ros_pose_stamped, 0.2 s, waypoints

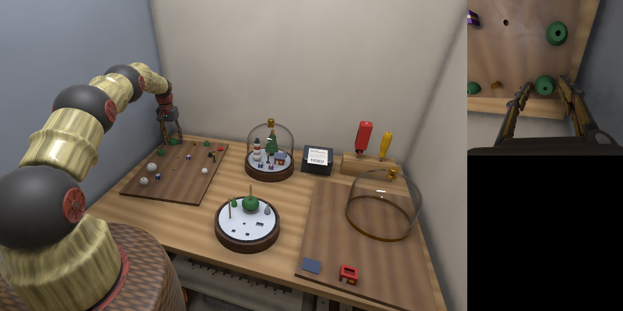R 856 242 35, 7 1 -100, -12 99 1, 61. Base. Camera -164 -379 668, 81 24 -54, 27 -96 -3
pose: {position: {x: 0.8565, y: 0.2422, z: 0.0352}, orientation: {x: -0.058, y: 0.998, z: 0.005, w: 0.036}}
gripper: {position: 0.0614}
base: {forward: 0.0000, left: 0.0000, turn_left: 0.000}

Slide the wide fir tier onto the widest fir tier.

pose: {position: {x: 0.8561, y: 0.2421, z: 0.0328}, orientation: {x: -0.057, y: 0.998, z: 0.000, w: 0.038}}
gripper: {position: 0.0444}
base: {forward: 0.0003, left: 0.0008, turn_left: 0.000}
